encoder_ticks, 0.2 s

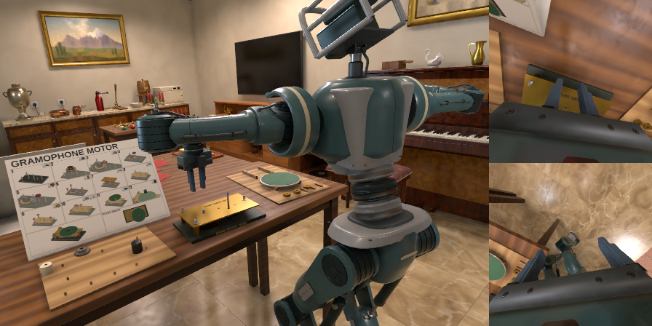R joints 112 99 -100 136 -83 101 -106, 267 -371 975, 0 0 -100, -58 -82 0, 101. L joints 112 83 -118 120 89 -83 51, 356 377 905, 0 0 -100, 25 -97 0, 30. Torso joints 362. Base. Camera -621 671 1272, 86 -42 -28, -45 -89 -6
3326,3171,914,3598,1104,3199,838,101,3324,2996,700,3411,3058,1100,2625,30,362,0,0,2048

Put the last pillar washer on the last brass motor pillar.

3327,3171,915,3598,1105,3200,838,101,3295,2865,699,3385,3081,1156,2681,30,361,0,0,2048
